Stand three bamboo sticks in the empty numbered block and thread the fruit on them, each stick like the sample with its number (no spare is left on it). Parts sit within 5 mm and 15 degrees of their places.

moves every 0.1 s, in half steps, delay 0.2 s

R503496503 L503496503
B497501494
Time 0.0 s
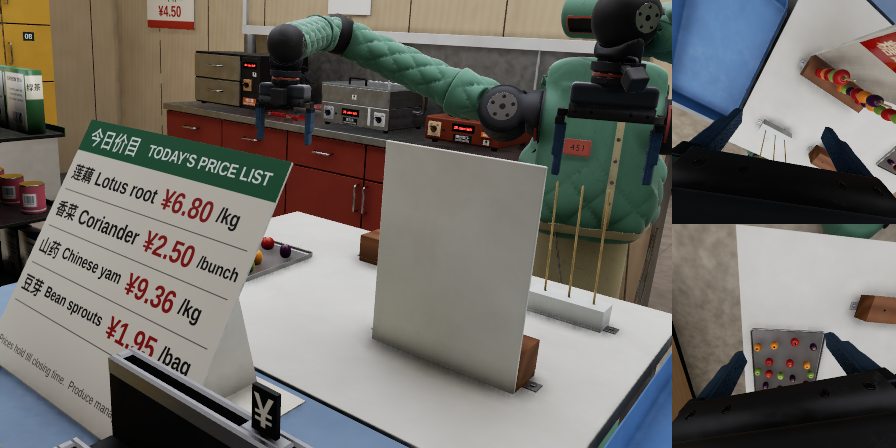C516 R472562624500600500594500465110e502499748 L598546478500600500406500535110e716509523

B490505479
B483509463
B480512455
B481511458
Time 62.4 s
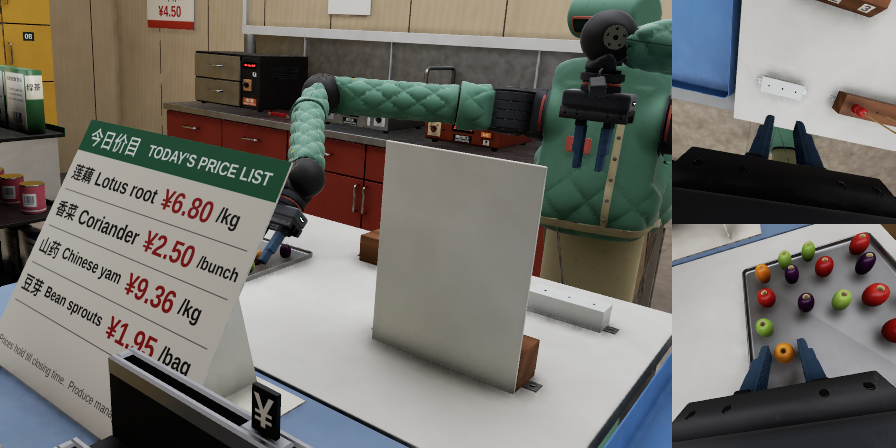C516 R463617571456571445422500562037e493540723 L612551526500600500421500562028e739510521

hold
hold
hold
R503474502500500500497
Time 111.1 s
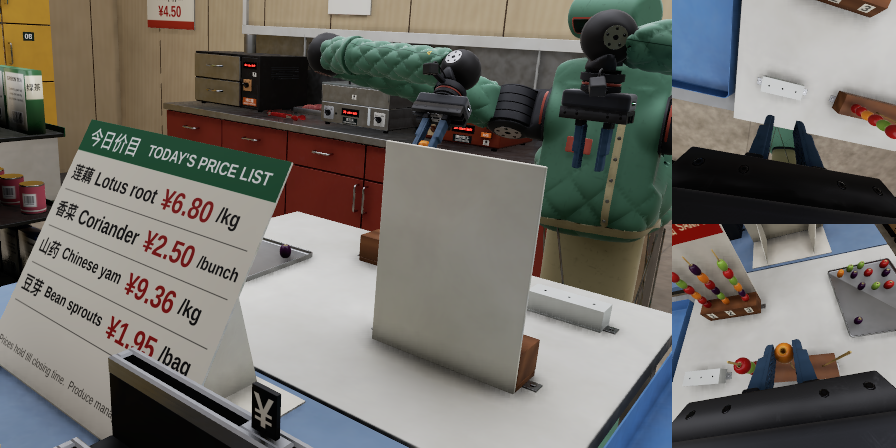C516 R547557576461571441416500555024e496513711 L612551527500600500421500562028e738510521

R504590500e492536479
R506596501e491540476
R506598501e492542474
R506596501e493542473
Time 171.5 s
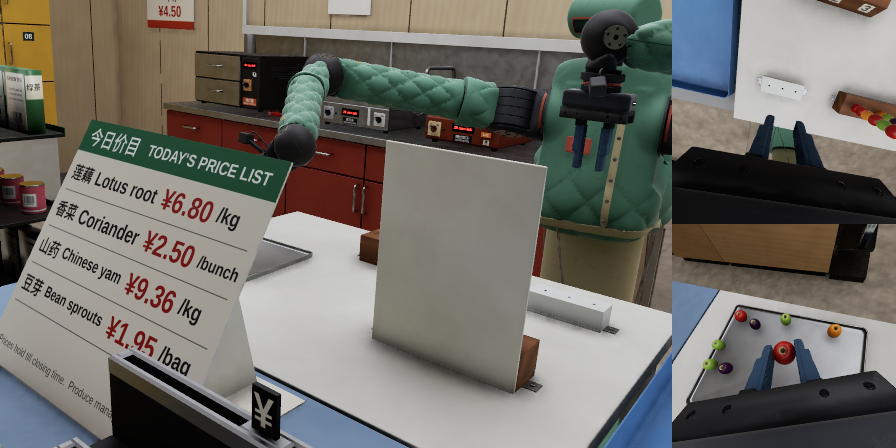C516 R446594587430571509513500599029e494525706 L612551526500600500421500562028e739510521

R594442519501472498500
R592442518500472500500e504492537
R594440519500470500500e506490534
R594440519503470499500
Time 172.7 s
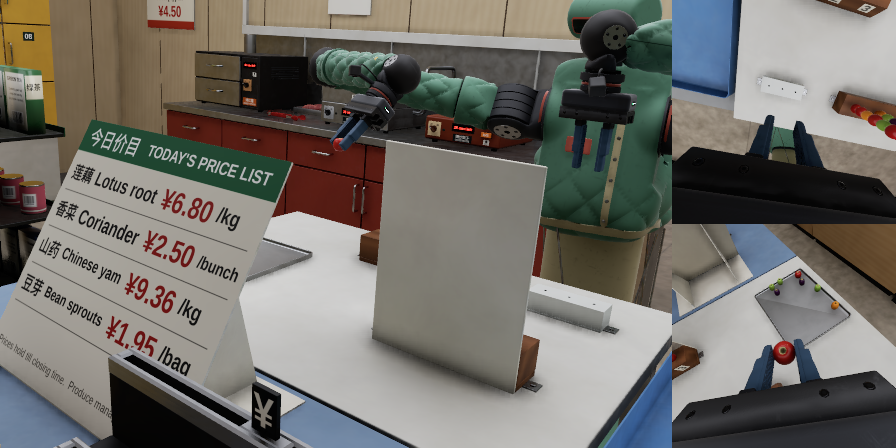C516 R509556598442570459443500582029e497522739 L612551526500600500421500562028e738510521

R584480499500464500500
R579490496501468498500
R566496495501476498500
R549500496500484500500
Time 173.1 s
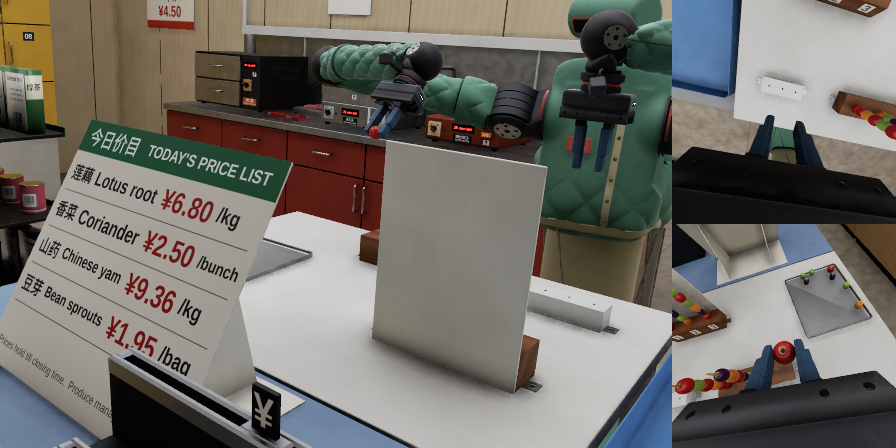C516 R525551598453570447425499566029e498522741 L612551526500600500421500562028e738510521

R533500499500490500500
R521500501
R511498502
hold
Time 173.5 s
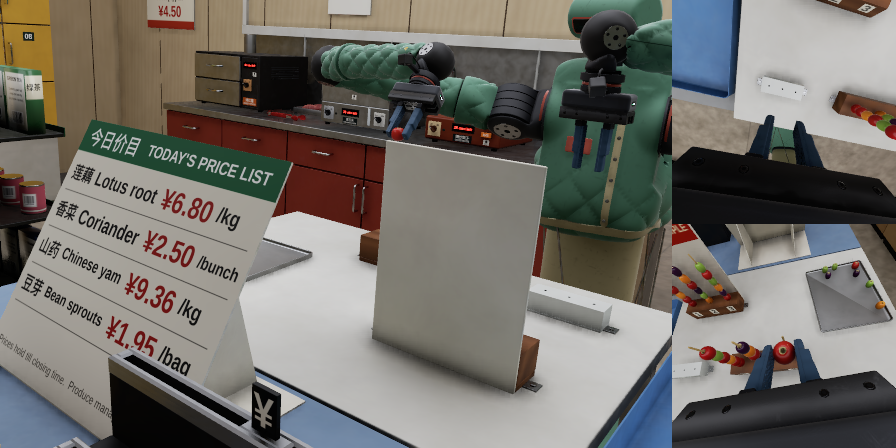C516 R536552597461571441416500555029e498521740 L612551526500600500421500562028e738510521

hold
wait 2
R492496486
R480498472
R476500467e497488475
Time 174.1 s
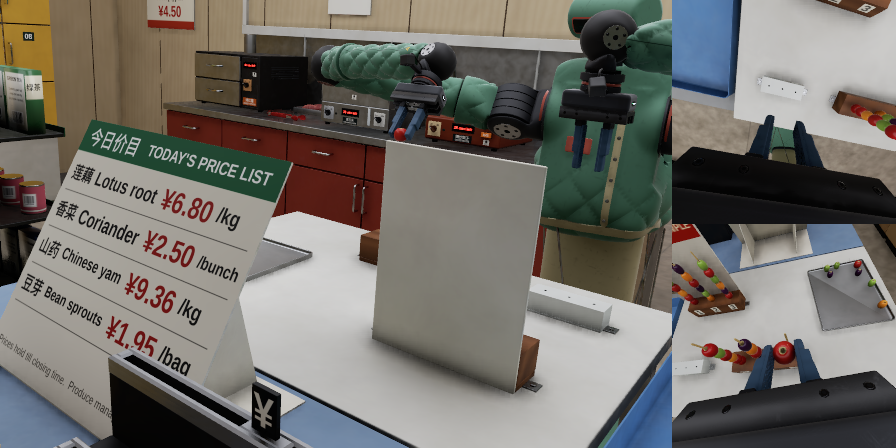C516 R537552597461571441416500555029e498521740 L612551526500600500421500562028e738510521

R481502473e497488477
R490504485
R499508495
R502512501
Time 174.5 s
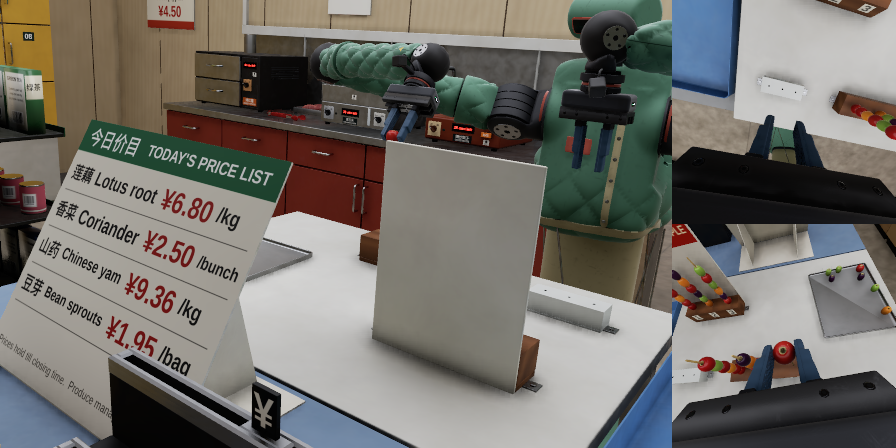C516 R531553590461571441416500555029e497519736 L612551526500600500421500562028e738510521

R503518502
R503534499
R503550499
R503572499
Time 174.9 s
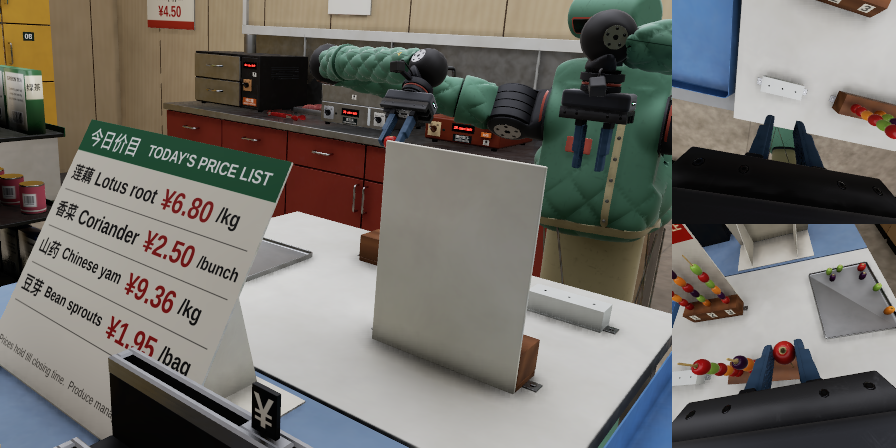C516 R531557590461571441416500555029e497521735 L612551527500600500421500562028e738510521

R505590499e492520486
R505596499e491520483
R505594499e491522480
R504594500e492526474
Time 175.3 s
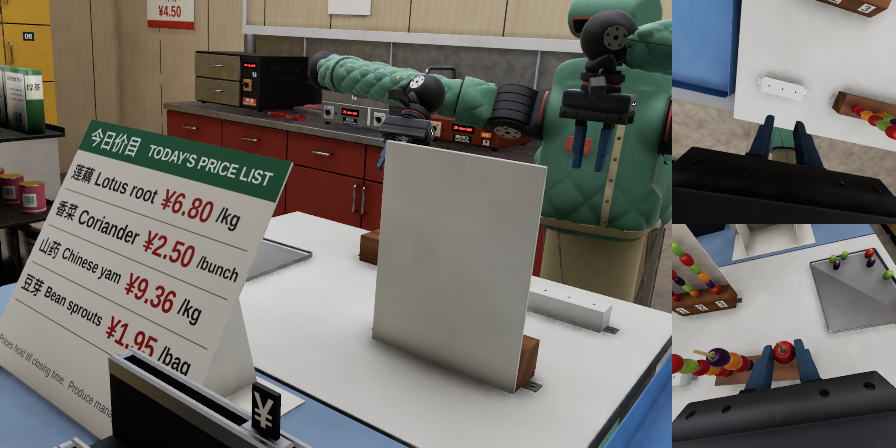C516 R531575589461571441416500555029e495526734 L612551526500600500421500562028e738510521

R503590499e491524476
R503574499e493518477
R504554500e493514480
R504532500e495508481
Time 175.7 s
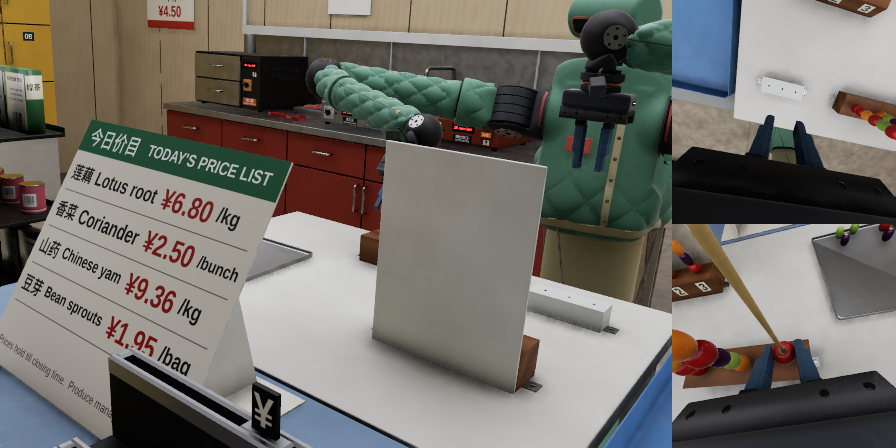C516 R531596589461571441416500555029e494532730 L612551526500600500421500562028e738511521

R503514499500500500516e497502482
R502504501
R503498502
hold
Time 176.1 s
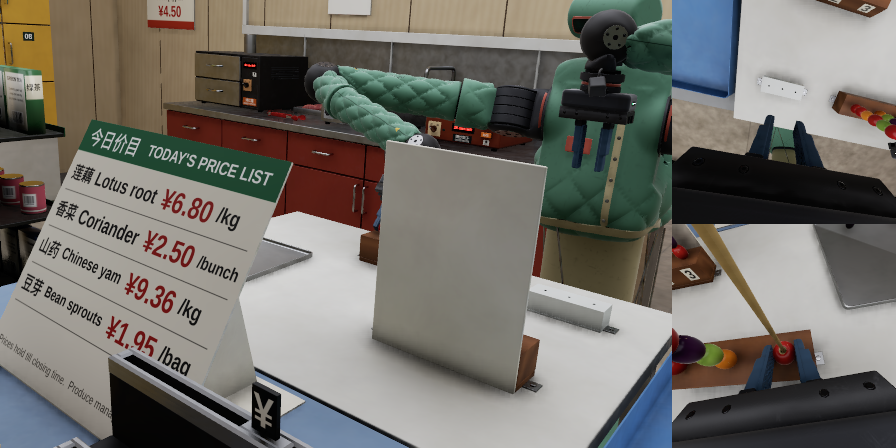C516 R531603589461571441416500555037e494533729 L612551526500600500421500562028e738510521

hold
hold
R513486517
R521474536
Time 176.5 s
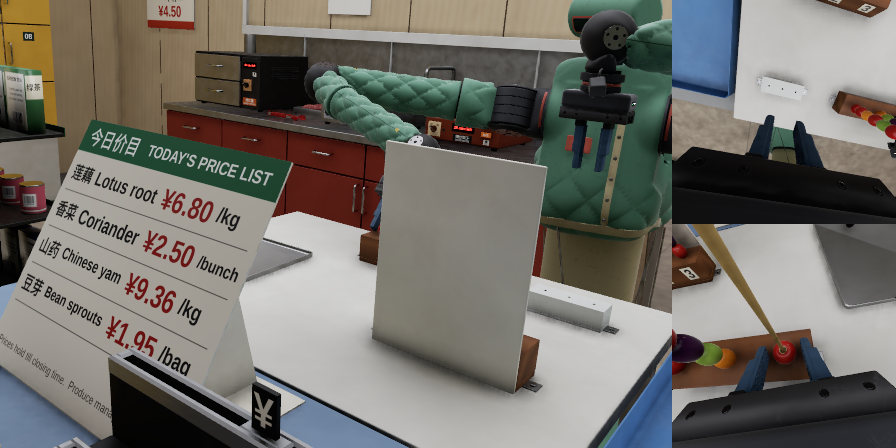C516 R531603589461571441416500555045e494533729 L612551526500600500421500562028e738510521

R507466555
R478464564
R441466549500502500500
R410474523500504500491
